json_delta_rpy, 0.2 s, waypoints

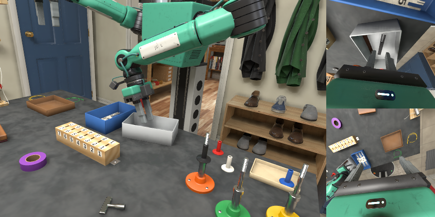R 663 -77 351, 0 0 -100, 0 -100 0, 110. L 507 270 60, -7 40 -91, -99 -16 1, 28. Camera 980 743 355, -71 -60 -36, -67 74 7

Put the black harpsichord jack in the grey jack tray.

{"right": {"position": {"x": 0.0, "y": -0.1, "z": 0.2}, "rotation": {"roll": 0.0, "pitch": -0.1, "yaw": 0.0}}, "left": {"position": {"x": 1.7, "y": -10.6, "z": 53.0}, "rotation": {"roll": 0.1, "pitch": 0.1, "yaw": 0.0}}}
